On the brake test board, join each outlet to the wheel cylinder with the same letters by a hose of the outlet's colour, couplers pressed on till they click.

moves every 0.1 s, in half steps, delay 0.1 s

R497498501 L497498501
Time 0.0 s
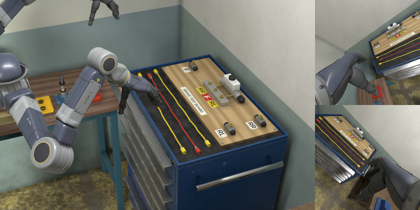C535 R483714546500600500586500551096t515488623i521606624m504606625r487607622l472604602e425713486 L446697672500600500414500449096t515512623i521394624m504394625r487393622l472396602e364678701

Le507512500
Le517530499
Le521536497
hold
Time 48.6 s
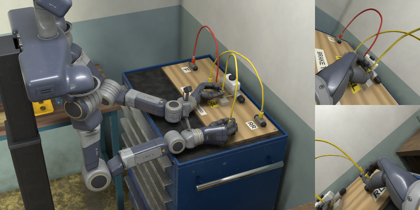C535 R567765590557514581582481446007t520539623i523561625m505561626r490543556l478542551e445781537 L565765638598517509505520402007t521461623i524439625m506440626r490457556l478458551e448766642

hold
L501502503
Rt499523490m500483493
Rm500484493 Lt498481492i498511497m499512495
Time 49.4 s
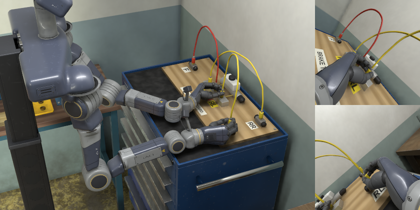C535 R567765590557515581582481446012t518536623i524563625m505563625r490542559l478541553e445781537 L565765639598517508505519402010t521463624i524438626m506439626r490457556l478458551e448767642

R489496488t498484501i500511500 L483498501t500503500i500496500m500496500
R481492478t499494500i500504500m500504500 L469494499t497514500i500487499m500489499r500502504l501502503
R477490473t500499500l500500501 L463490498t495515500m500489499l501503504
R475488472i500499500m500499500 L462488497i500494500r500502507l500501504
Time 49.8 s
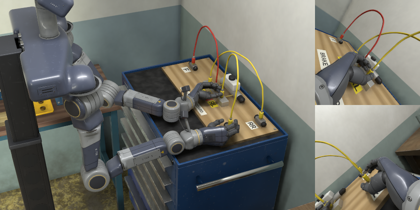C535 R565764587557515581582481446041t515519624i524575625m506575625r490540566l479539559e441781535 L561764639598517509505519402027t520472624i524429625m506431626r490458558l478459552e443769643

R475488472 L463488498t497506500r500500504l500501502
R478488472e480498480 L465490499t498502500r500500502l500500502
R478488474e486496467 L466490497r500500502
R476490478e489492455 L469488497r500500502l500500502
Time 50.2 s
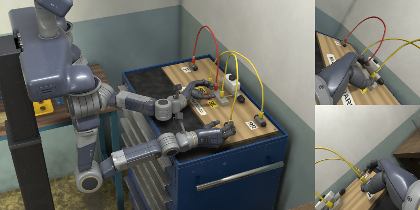C535 R560762581557515581582481446040t515519624i524574625m506574625r490540566l478539559e437780532 L553762638598517509505519402040t516481624i524426626m506425625r490459562l478460556e438773644

R477490480e495488442 L472486499r500500502
R479488481e502482427 L472486499r500500502l501500502
R479486484e506476423 L472486499
R480486483e508472424 L474486500r500501501
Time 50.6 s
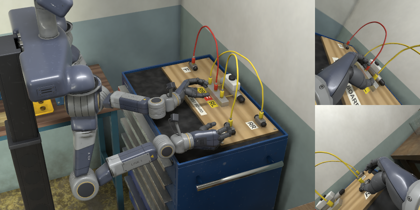C535 R556759577557515581582481446040t515519624i524574625m506574625r490540566l478539559e436777517 L547759637598517508505519402040t515481624i524426626m506425625r490459565l478460558e433775644

R479484481e510468425 L471486500l500500501
R469472475e509448404 L458474499l500501501
R454456464e510418381 L442458498
R450450463e510406385 L437452498
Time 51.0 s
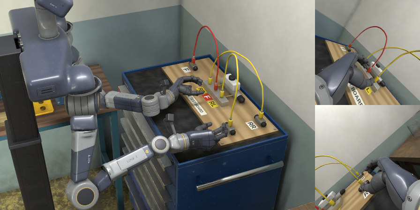C535 R550755571557515581582481446040t515519624i524574625m506574625r490540566l478539559e438764496 L539754637598517509505519402040t515481624i524426626m506425625r490460566l479461559e427777645

R456454469503500499500e511410409 L444454498
R468464479e509428437 L461464501
R480476490e507452464 L477478502
R488486497e504476483 L487488501
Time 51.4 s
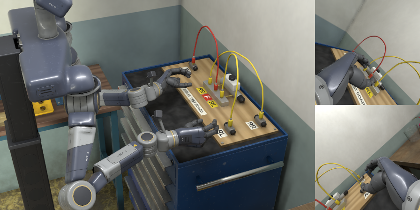C535 R542746565557514581582481446040t515519624i524574625m506574625r490540566l478539559e439748481 L529746637598517508505519402040t515481624i524426626m506425625r490460566l479461559e423778645

hold
hold
hold
hold
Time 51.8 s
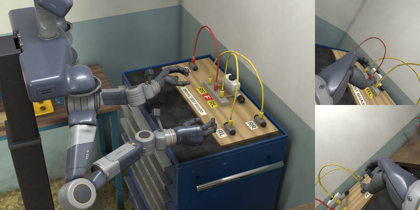C535 R541745565557514581582482446040t515519624i524574625m506574625r490540566l478539559e439747480 L528745637598517509505519402040t515481624i524426626m506425625r490460566l479461559e423779645

hold
hold
hold
hold
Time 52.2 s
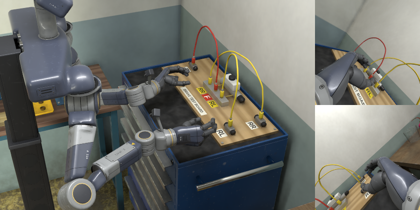C535 R541745565557514581582482446040t515519624i524574625m506574625r490540566l478539559e439748480 L528745637598517509505519402040t515481624i524426626m506425625r490460566l479461559e423779644

hold
hold
hold
hold
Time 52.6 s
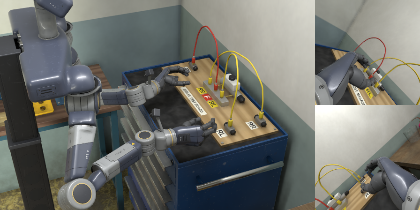C535 R541745565557514581582482446040t515519624i524574625m506574625r490540566l478539559e439748480 L528745637598517509505519402040t515481624i524426626m506425625r490460566l479461559e423779644

done
